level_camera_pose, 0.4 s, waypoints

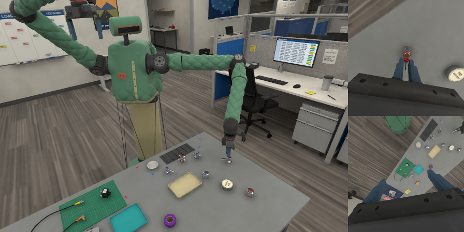R -384 97 921, 0 100 0, 100 0 -10, 110. L 294 834 967, 1 100 0, -10 0 -100, 13. Camera 902, -3 49 87, 100 6 0
R404524480500600500600500490110 L573709492501600500490500400013

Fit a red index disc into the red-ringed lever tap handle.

L575712491500600500490500400011
